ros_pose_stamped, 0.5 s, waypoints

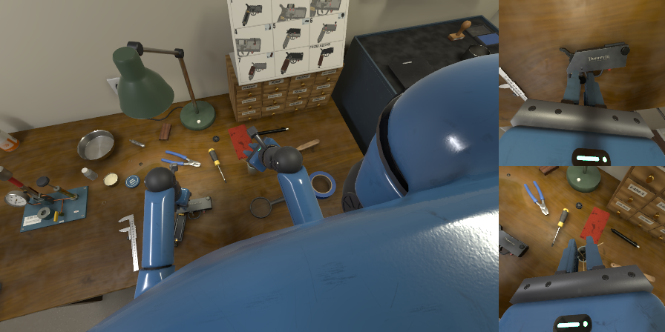R 434 -227 205, 69 8 -71, 37 -89 25, 19. L 419 60 78, 0 0 -100, -61 -80 0, 14. Base. Head -29 63. Camera 85 -31 872, 40 -22 -89, -48 -88 0
right_pose: {position: {x: 0.4342, y: -0.2272, z: 0.2053}, orientation: {x: 0.898, y: 0.226, z: 0.375, w: 0.047}}
right_gripper: {position: 0.0190}
left_pose: {position: {x: 0.4192, y: 0.0602, z: 0.0778}, orientation: {x: -0.947, y: 0.320, z: -0.001, w: 0.001}}
left_gripper: {position: 0.0144}
base: {forward: 0.0000, left: 0.0000, turn_left: 0.000}
head: {pan: -0.505, tilt: 1.098}

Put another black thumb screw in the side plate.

right_pose: {position: {x: 0.4342, y: -0.2272, z: 0.2052}, orientation: {x: 0.898, y: 0.226, z: 0.375, w: 0.047}}
left_pose: {position: {x: 0.4187, y: 0.0587, z: 0.0586}, orientation: {x: -0.947, y: 0.320, z: -0.001, w: 0.001}}
left_gripper: {position: 0.0094}
base: {forward: 0.0000, left: -0.0001, turn_left: 0.000}
head: {pan: -0.504, tilt: 1.098}
